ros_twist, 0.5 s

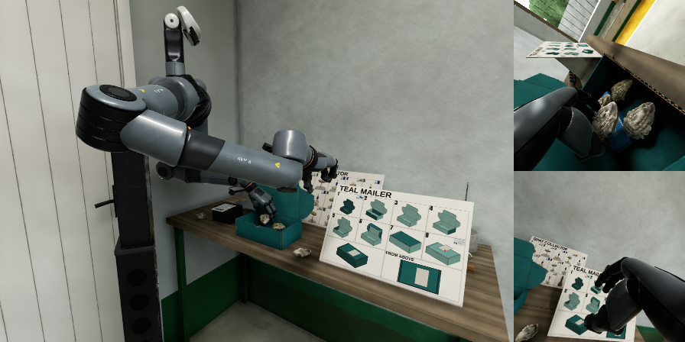R 398 -333 335, 34 40 -85, 89 16 43, 50, tips 17 14 124, 27 80 125, 6 80 124, -13 41 67. L 423 115 83, 29 18 -94, -51 86 0, 41, tips 17 -22 123, 27 -85 125, 6 -74 125, -14 -43 56. Base. Camera -30 -960 501, 35 92 -18, 93 -36 -1

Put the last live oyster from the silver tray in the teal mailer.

right_twist: {linear: {x: 0.000, y: 0.000, z: 0.000}, angular: {x: 0.00, y: 0.00, z: 0.00}}
right_gripper: {position: 0.050}
right_thumb: {thumb_x: 0.000, thumb_y: 0.000, thumb_z: 0.000}
right_index: {index_x: 0.000, index_y: 0.000, index_z: 0.000}
right_middle: {middle_x: 0.000, middle_y: 0.000, middle_z: 0.000}
right_ring: {ring_x: 0.000, ring_y: 0.000, ring_z: 0.000}
left_twist: {linear: {x: 0.016, y: 0.012, z: -0.060}, angular: {x: 0.00, y: 0.00, z: 0.00}}
left_gripper: {position: 0.036}
left_thumb: {thumb_x: 0.000, thumb_y: 0.034, thumb_z: 0.006}
left_index: {index_x: -0.004, index_y: -0.004, index_z: -0.001}
left_middle: {middle_x: 0.000, middle_y: -0.028, middle_z: 0.010}
left_ring: {ring_x: 0.000, ring_y: 0.000, ring_z: 0.000}
cmd_vel: {linear: {x: 0.000, y: 0.000}, angular: {z: 0.000}}
